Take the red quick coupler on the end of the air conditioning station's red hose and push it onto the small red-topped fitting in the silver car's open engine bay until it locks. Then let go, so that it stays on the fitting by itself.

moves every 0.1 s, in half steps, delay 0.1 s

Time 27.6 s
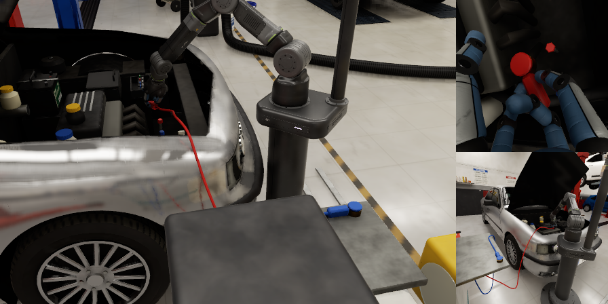C532 R413701673472589536555546430050t500414647i514502650m500479594r481499652e500585648

Rt500527504m500504513
Rt500538504m500504513
Rt500536500m500503511
Rt500526496m500502509
Rm500502508
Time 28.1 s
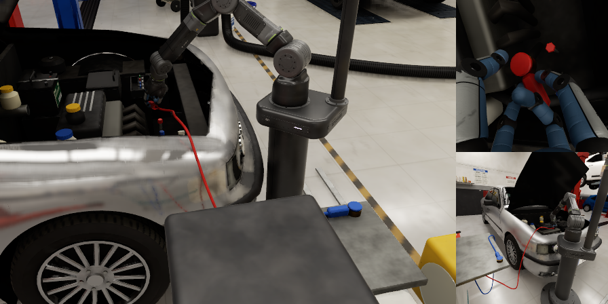C532 R413701673472589536555546430016t500451651i514502650m500483609r481499652e500585648

Rm500502508
Rm500502507
hold
hold
R504508511497502495500
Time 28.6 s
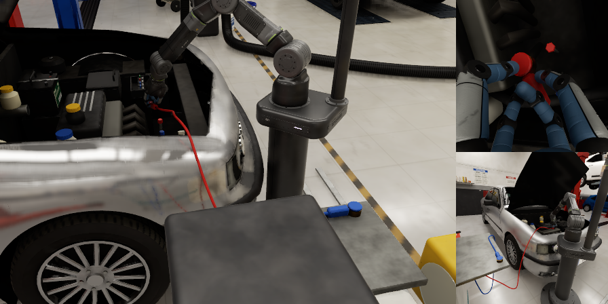C532 R413701673472589536555546430005t500465647i514502650m500485620r481499652e500585648

R510518522495502493500
R516530535490502488500
R521538544489500484500
R524544549487500482500
R523546544487500484500
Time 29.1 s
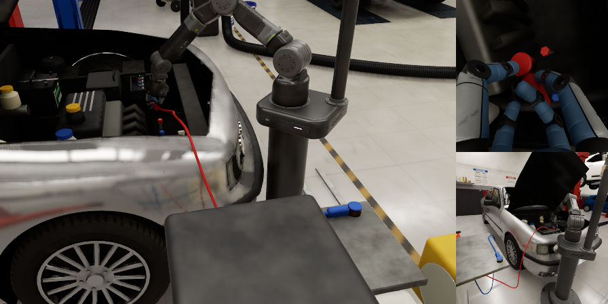C532 R416705678477592533556540428005t500465647i514502650m500485621r481499652e500588653

R518546536490500488500
R512546522493500491500
R506540511
R501532504
R501522504
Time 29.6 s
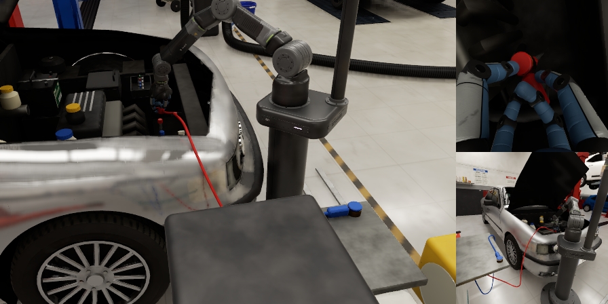C532 R419713683485595527559530425005t500465647i514502650m500485621r481498652e499596660

R500512502
hold
hold
hold
R500500500
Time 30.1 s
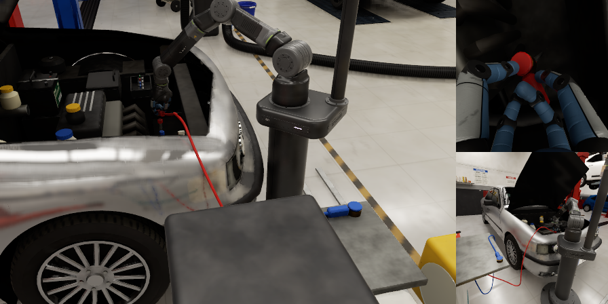C532 R419716684485595526560530425005t500465647i514502650m500485621r481498652e498597660

R500502500
R500508498
R500516498
R500522498
R500526498
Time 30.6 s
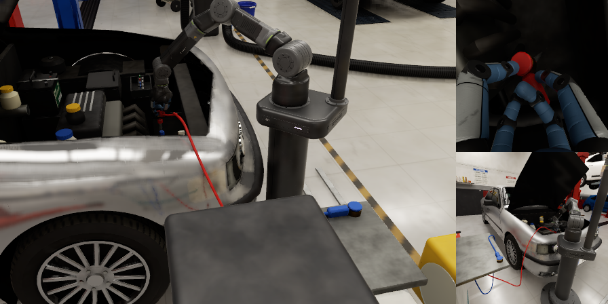C532 R419717684485595526560530425005t500465647i514502650m500485621r481498652e498598660

R500528498
R502528498
R504528499
R504526499
R507526497
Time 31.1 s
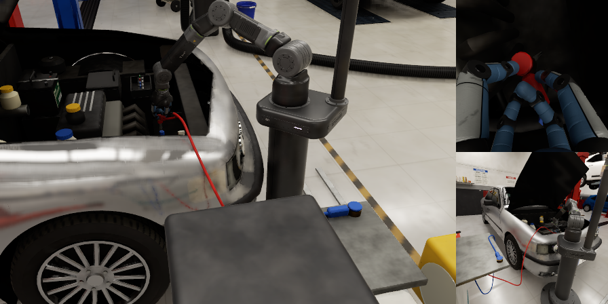C532 R420722683485595526560530425005t500465647i514502650m500485621r481498652e496601660

R509526497
R511526498
R511524498
hold
hold
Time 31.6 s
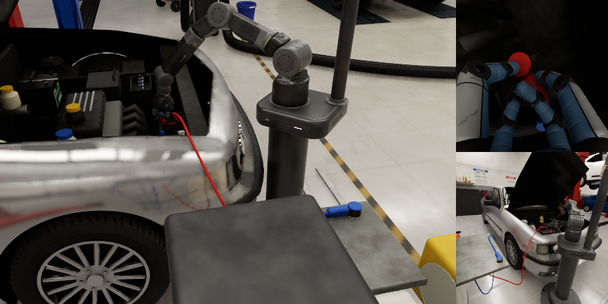C532 R420726682485595526559530425005t500465647i514502649m500485621r480497652e495602660

hold
hold
Rt500501499
Rt500502499
Rt500503499
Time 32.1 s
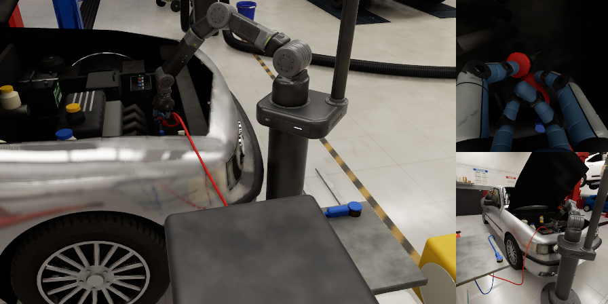C532 R421727682484595527559530426005t500465646i514502649m500485621r480496652e495602659

Rt500504499
Rt500504499
hold
hold
R506508501505500497500
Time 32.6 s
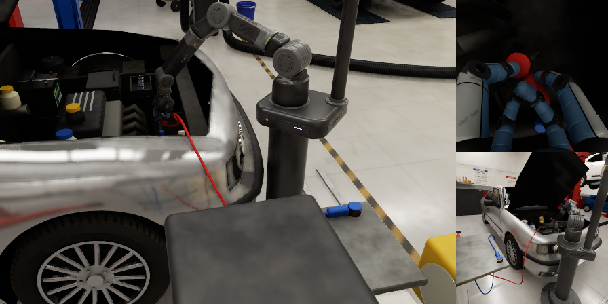C532 R421727682484595527559531426003t500466646i514502649m500485621r480497652e495602659

R508510501511500498500
R508512501515500496500
R510512504517502497500
R508516503513502496500
R508518503
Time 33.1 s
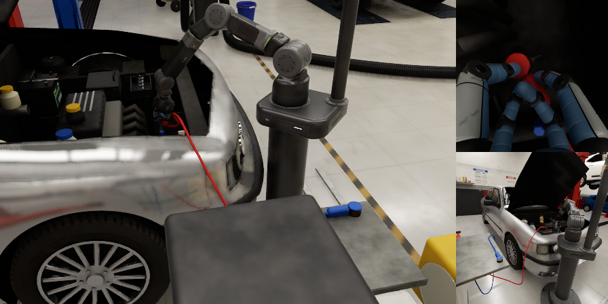C532 R421727682485593532560535428002t500468645i513502649m500485621r480497653e493602655

R507522505
R507526505t500497502
R507530505t500495503
R507534505t500493503
R509538506t500492504
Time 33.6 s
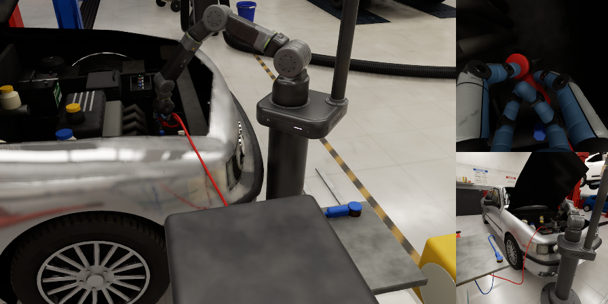C532 R421728682484592536559538429002t500467645i513501649m500485621r480497653e491602653

R509540506t500490504
R510542504t500493503
R510540504t500500501
R511538504
R511534504
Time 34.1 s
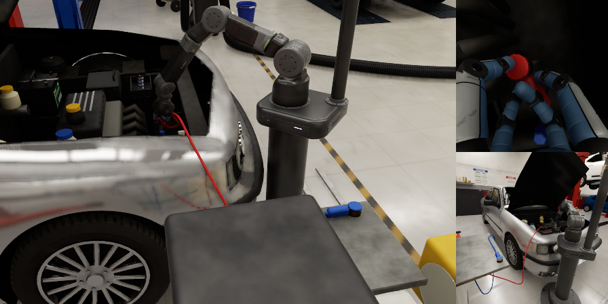C532 R421729682483591537559540430011t500457648i513501649m500483619r480496653e490603651

R511524504
R511512504
R511502504
R511492504t500512497
R509486506t500519494m500503503
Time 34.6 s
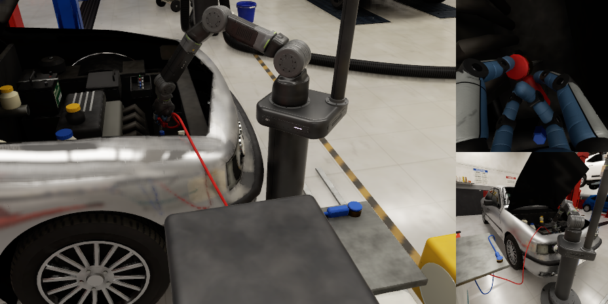C532 R421729682484591537559539430012t500457649i513501649m500484620r479496653e491603651

R508484503t500525491i495499498m500501502
R506486501t500522490i496500498m500500501r514500495
Rt500512494i494500498m500499499
Rt500495503i492501497r515500495
hold
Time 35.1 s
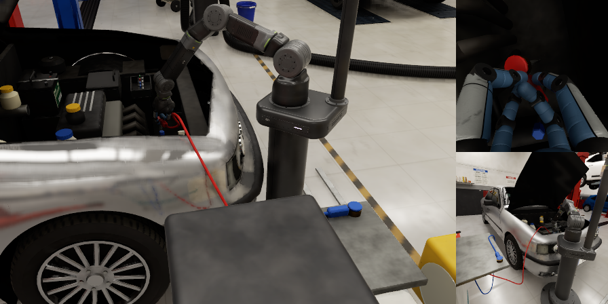C532 R422727683486592536560537429000t500481639i510501648m500486622r476496654e492602653

hold
Rt500468504i511500500m500494487r484500500
Rt500463503i511499500r489501499
Rt500469502i511498500m500495488r489503499
R500500500t500486500i511499499m500498490r489503498
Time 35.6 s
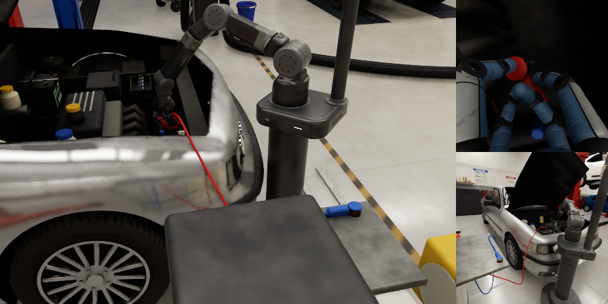C532 R422727683486592536560536429014t500451647i514501647m500481612r467497654e492601653

Ri511499499m500499491r489502498
Ri512500499m500500493r490501497
Ri514500500r496501497
Rr500500497
Rr504500497
